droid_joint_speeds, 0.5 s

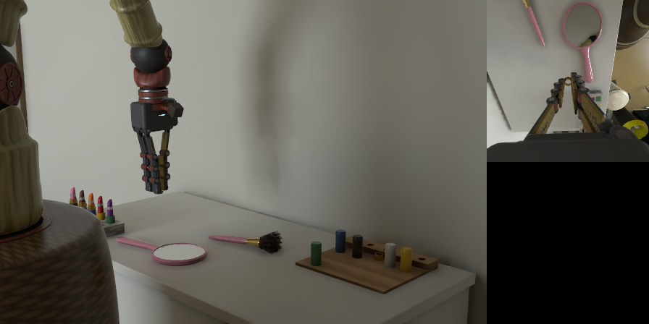R joints -31 22 34 84 -2 40 -58, 543 304 127, 1 -2 -100, -100 0 -1, 14. Torso joints 248. Base. Camera -308 -874 477, 67 71 -21, 73 -69 -1

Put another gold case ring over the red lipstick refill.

[-0.40, 0.16, -0.07, -0.18, 0.00, 0.10, 0.39, 0.93, 0.000, 0.000, 0.000, 0.000]
